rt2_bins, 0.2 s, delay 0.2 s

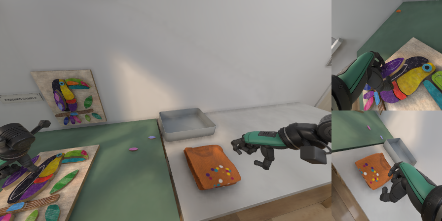R 435 -270 949, 0 0 -100, 77 64 0, 23, tips 17 21 107, 16 73 107, 6 43 74, -10 41 66, -21 39 59. L 408 567 871, 0 1 -100, 10 -100 -1, 22, tips 17 -22 106, 17 -73 107, 7 -44 65, -10 -42 58, -22 -41 52. Base. Camera 167 4 1289, 88 4 -48, 4 -100 -1

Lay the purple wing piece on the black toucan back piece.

0 128 128 128 128 128 128 194 128 128 128 128 128 128 128 128 128 128 128 128 128 128 128 128 128 128 128 128 128 238 128 128 128 128 128 128 128 128 128 128 128 128 128 128 128 128 128 128
